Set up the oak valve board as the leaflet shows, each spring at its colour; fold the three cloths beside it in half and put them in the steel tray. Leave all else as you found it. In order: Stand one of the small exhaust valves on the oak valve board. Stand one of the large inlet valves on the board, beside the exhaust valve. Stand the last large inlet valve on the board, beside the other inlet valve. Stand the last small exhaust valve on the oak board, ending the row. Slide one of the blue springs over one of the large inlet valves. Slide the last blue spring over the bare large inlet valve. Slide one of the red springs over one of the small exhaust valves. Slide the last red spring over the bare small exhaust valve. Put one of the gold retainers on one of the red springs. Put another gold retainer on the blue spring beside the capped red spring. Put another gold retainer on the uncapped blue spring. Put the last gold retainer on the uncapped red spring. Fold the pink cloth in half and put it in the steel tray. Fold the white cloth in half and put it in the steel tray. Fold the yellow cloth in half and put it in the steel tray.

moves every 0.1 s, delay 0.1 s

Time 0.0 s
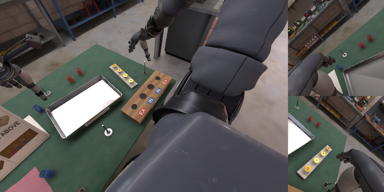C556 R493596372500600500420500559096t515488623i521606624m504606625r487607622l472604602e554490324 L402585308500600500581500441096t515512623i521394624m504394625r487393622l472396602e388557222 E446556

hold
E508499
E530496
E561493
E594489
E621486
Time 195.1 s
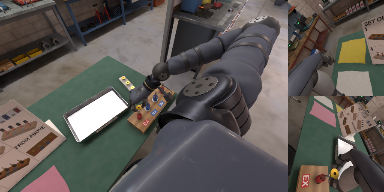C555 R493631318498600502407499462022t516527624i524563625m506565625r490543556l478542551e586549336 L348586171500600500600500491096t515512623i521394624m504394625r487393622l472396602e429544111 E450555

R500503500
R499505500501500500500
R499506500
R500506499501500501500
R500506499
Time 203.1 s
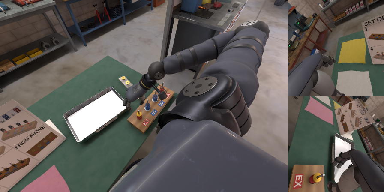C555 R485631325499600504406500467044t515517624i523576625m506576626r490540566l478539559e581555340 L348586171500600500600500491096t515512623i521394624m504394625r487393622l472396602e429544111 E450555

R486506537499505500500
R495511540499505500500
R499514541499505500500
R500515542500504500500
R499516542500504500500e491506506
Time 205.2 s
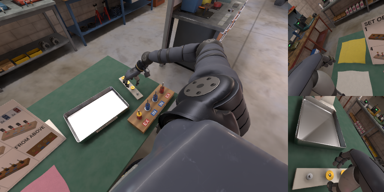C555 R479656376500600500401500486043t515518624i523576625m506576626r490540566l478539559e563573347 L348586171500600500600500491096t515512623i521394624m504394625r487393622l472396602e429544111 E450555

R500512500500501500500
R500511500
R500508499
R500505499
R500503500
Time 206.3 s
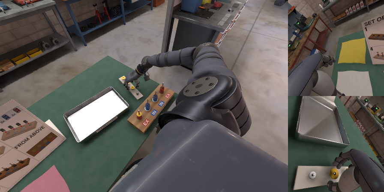C555 R479662376500600500401500487036t515521624i523573625m506571626r490540566l478539559e562576347 L348586171500600500600500491096t515512623i521394624m504394625r487393622l472396602e429544111 E450555

Rt500504500i500496500m500494500
Rt500504500i500496500m500494500
Ri500496500m500494500
Rt499504500i500496500m500497499
Rt499504500i500496500m500500499
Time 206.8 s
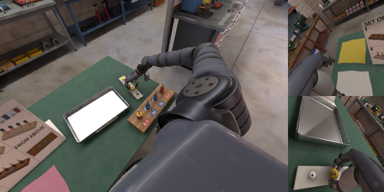C555 R479662376500600500401500487025t515526625i523566625m506565626r490540566l478539559e562576347 L348586171500600500600500491096t515512623i521394624m504394625r487393622l472396602e429544111 E450555

Rt499500500i500496500m500500499
Ri500496500
Rt500504499i500499500m500498499
Rt501510498i500499499m500496499r500500498l501500499
Rr500500497l501500497
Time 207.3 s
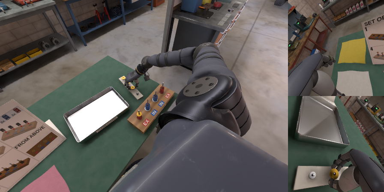C555 R479662376500600500401500487023t515528624i524565625m506566625r490540565l479539559e562576347 L348586171500600500600500491096t515512623i521394624m504394625r487393622l472396602e429544111 E450555

Ri499498499m500496499
Rt501507498i499496499r500500497
Rm500495498r500500497l500500498
Rl500500498
Rt500507499r500500497l500500498
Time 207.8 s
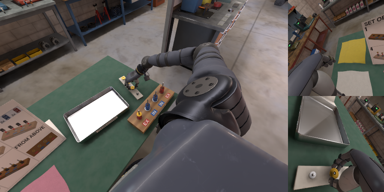C555 R479662376500600500401500487022t516528624i523565625m506565625r490540561l479539555e562576347 L348586171500600500600500491096t515512623i521394624m504394625r487393622l472396602e429544111 E450555

Rl500501498
hold
Rr500501498l500501498
Rt500508498
Rl500501498
Rr499501499
Rt499509498
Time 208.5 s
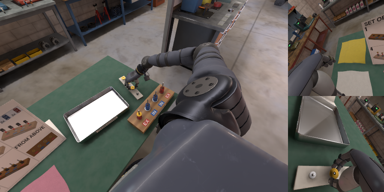C555 R479662376500600500401500487022t516528624i523565625m506565625r490541557l478541551e562576347 L348586171500600500600500491096t515512623i521394624m504394625r487393622l472396602e429544111 E450555

Rr500501499
Rr500501499
hold
hold
R500494500
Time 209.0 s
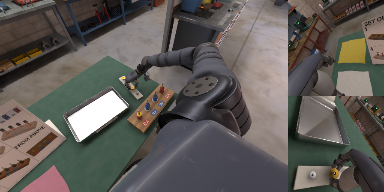C555 R479662376500600500401500487022t515528624i523565625m506565625r490542556l478541551e562576347 L348586171500600500600500491096t515512623i521394624m504394625r487393622l472396602e429544111 E450555

R501488499
R502483497
R503480493500499500500
R507479487
R511480481500499500500
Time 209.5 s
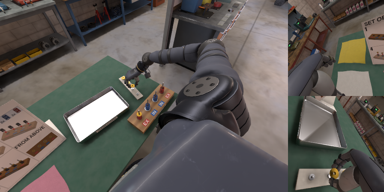C555 R481653373500600500401500486022t515528624i523565625m506565625r490542556l478541551e567570346 L348586171500600500600500491096t515512623i521394624m504394625r487393622l472396602e429544111 E450555

R512480478
R512481477499499500500t501509497m500495498r500501499
R512481477499498499500
R512481478
R511480478500499500500t501509498i500496499
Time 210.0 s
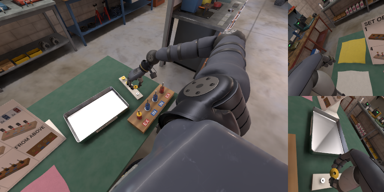C555 R488641359501600500401501484022t515528624i523565625m507565625r490543556l478541551e577560342 L348586171500600500600500491096t515512623i521394624m504394625r487393622l472396602e429544111 E450555

R512481477500499500500
R512481477499498500500
R512481477
R513483477
R514487477500499500500
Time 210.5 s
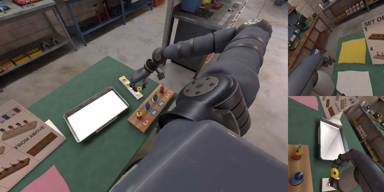C555 R495631347500600500402501482022t515528624i524565625m507565625r490543556l478541551e585549336 L348586171500600500600500491096t515512623i521394624m504394625r487393622l472396602e429544111 E450555

R516494477500498500500e515487486
R518499476e513487486
R517501479499499500500e510487488
R515502482
R510501487
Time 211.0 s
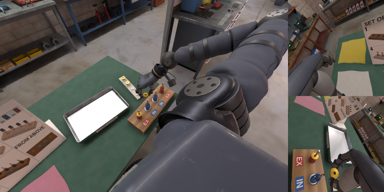C555 R503631336501600500402500480022t515528624i524565625m507565625r490543556l478541551e592542329 L348586171500600500600500491096t515512623i521394624m504394625r487393622l472396602e429544111 E450555

R507501491
hold
R501500499
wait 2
R500501500
R500503501
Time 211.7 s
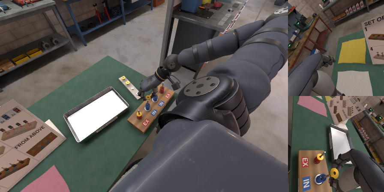C555 R505631334501600500402501479022t515528624i524565625m507565625r490543556l478541551e593540328 L348586171500600500600500491096t515512623i521394624m504394625r487393622l472396602e429544111 E450555

R500505501
R500506501
R500507500499499499500
R500507500
R500505500
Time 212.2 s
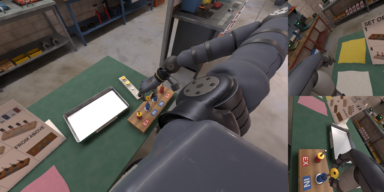C555 R505634334501600499402501479022t515528624i524565625m507565625r490543556l478541551e591542330 L348586171500600500600500491096t515512623i521394624m504394625r487393622l472396602e429544111 E450555

R500503500
hold
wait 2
R500500501
hold
R499501500
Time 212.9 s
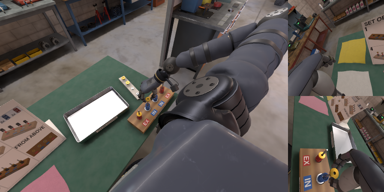C555 R505636334502600499402501479022t515528624i524565625m507565625r490543556l478541551e591542330 L348586171500600500600500491096t515512623i521394624m504394625r487393622l472396602e429544111 E450555

R499502500
R500503500
R501503500i499495499
R500503500
R500503499
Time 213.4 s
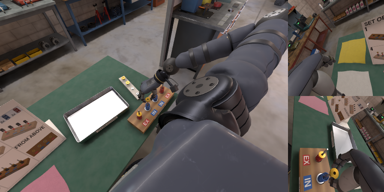C555 R505637334501600499402501479022t515528624i524565625m507565625r490543556l478541551e590543331 L348586171500600500600500491096t515512623i521394624m504394625r487393622l472396602e429544111 E450555

R500503499
R500503500
R500503500
R500502500
R500502500
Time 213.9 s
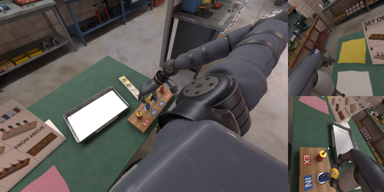C555 R504639334502600499402501479022t515528624i524564625m507565625r490543556l478541551e590544331 L348586171500600500600500491096t515512623i521394624m504394625r487393622l472396602e429544111 E450555

hold
hold
hold
R500501500
R501504500
R501505500
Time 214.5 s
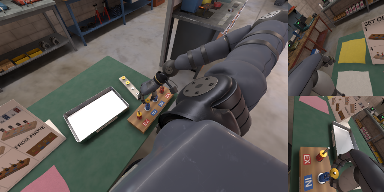C555 R505640334501600499402501479022t515528624i524564625m507565625r490543556l478541551e590544332 L348586171500600500600500491096t515512623i521394624m504394625r487393622l472396602e429544111 E450555

R500505500
R500506500
R500506500
R500505500
R500505500
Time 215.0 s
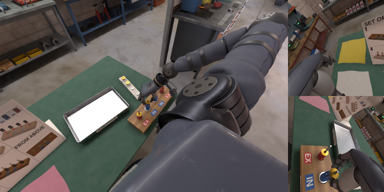C555 R505643334501600499402501479022t515528624i524564625m507565625r490543556l478541551e589546333 L348586171500600500600500491096t515512623i521394624m504394625r487393622l472396602e429544111 E450555

R500506500
R500506500
R501506500
R501505500
R500505500
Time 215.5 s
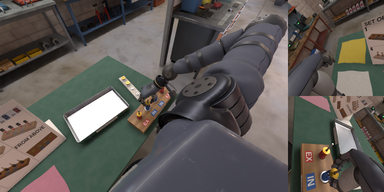C555 R505646334502600499402501479022t515528624i524565625m507565625r490543556l478541551e588547334 L348586171500600500600500491096t515512623i521394624m504394625r487393622l472396602e429544111 E450555

R500505500
R500504500
R500503500
hold
hold
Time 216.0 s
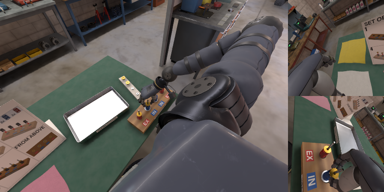C555 R505648334502600499402501479022t515528624i524564625m507565625r490543556l478541551e587549335 L348586171500600500600500491096t515512623i521394624m504394625r487393622l472396602e429544111 E450555

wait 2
R500500500
R500501500
R500503499
R500503499
R500502500
R500502500
hold
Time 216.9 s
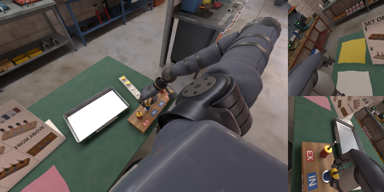C555 R505649334501600499402501479022t515528624i524564625m507565625r490543556l478541551e586549335 L348586171500600500600500491096t515512623i521394624m504394625r487393622l472396602e429544111 E450555

R500501500
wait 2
Rt500506499i499497499m500497500
Rt500501500i500499500m500499500
Rt500499500i500501500m500501500
Rt500498500i500503500m500503500
Rt500497500i500504500m500504500
Rt500495500i500506500m500506500r500499501l500500501
Rt500492500i500509500m500508500r500498504l500500503
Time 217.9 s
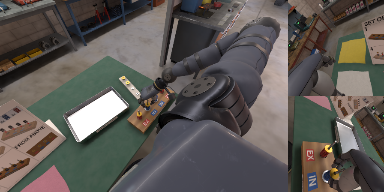C555 R505650334502600499402501479029t515525624i524568625m507568625r490543556l478541551e586549335 L348586171500600500600500491096t515512623i521394624m504394625r487393622l472396602e429544111 E450555

Rr500499503l500499503
Rm500504500r500498506l501498506
Rr500499504l500499503
Rr500500504l500500503
Rr500500502l500500502
